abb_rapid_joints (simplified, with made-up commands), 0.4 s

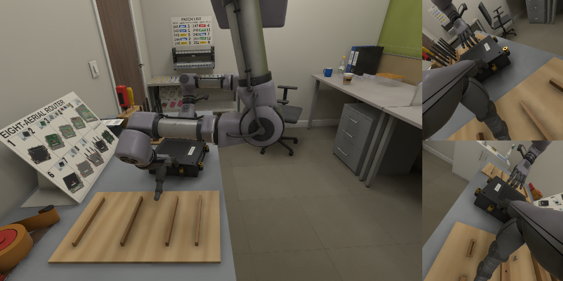R joints -15 7 106 44 -93 -87, 259 -203 905, -7 0 -100, -3 100 0, 96, tips 16 -38 107, 29 131 105, 5 131 106, -19 132 103, -45 125 81. L joints -20 2 110 39 -90 -84, 239 174 904, -6 0 -100, -7 100 0, 96, tips 15 37 107, 29 -131 106, 5 -131 107, -19 -133 102, -45 -125 82. Torso joints 678. Base. Camera -40 703 1366, 20 -86 -47, -98 -21 -3
T_ROB_R: MoveAbsJ [-15.2,6.8,105.8,44.0,-93.5,-87.3], v10, fine, tool0;
T_ROB_R: g_MoveTo 96.0;
T_ROB_R: Set_thumb [15.5,-37.8,106.7];
T_ROB_R: Set_index [28.9,131.3,105.3];
T_ROB_R: Set_middle [5.0,131.0,106.5];
T_ROB_R: Set_ring [-18.8,131.8,102.6];
T_ROB_R: Set_little [-45.0,125.3,81.4];
T_ROB_L: MoveAbsJ [-20.1,1.6,109.8,38.6,-90.0,-84.3], v10, fine, tool0;
T_ROB_L: g_MoveTo 96.0;
T_ROB_L: Set_thumb [14.9,37.5,106.9];
T_ROB_L: Set_index [28.9,-131.1,105.8];
T_ROB_L: Set_middle [5.0,-130.5,106.8];
T_ROB_L: Set_ring [-18.9,-132.8,102.2];
T_ROB_L: Set_little [-45.0,-125.1,81.6];
Set_torso [678.2];
Set_base [0.0,0.0,0.0];

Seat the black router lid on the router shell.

T_ROB_R: MoveAbsJ [-15.1,5.9,109.3,42.2,-97.3,-85.5], v50, fine, tool0;
T_ROB_R: Set_thumb [15.7,-37.3,106.9];
T_ROB_R: Set_index [28.9,134.3,103.3];
T_ROB_R: Set_middle [5.0,140.0,101.5];
T_ROB_R: Set_ring [-19.8,136.9,98.5];
T_ROB_R: Set_little [-44.7,125.6,81.4];
T_ROB_L: MoveAbsJ [-21.2,1.2,112.7,39.2,-91.1,-82.2], v40, fine, tool0;
T_ROB_L: Set_thumb [15.0,37.5,106.8];
T_ROB_L: Set_index [28.9,-135.0,101.7];
T_ROB_L: Set_middle [5.0,-140.6,100.8];
T_ROB_L: Set_ring [-19.1,-133.1,101.3];
T_ROB_L: Set_little [-45.3,-125.2,81.6];
Set_base [0.0,0.1,0.0];
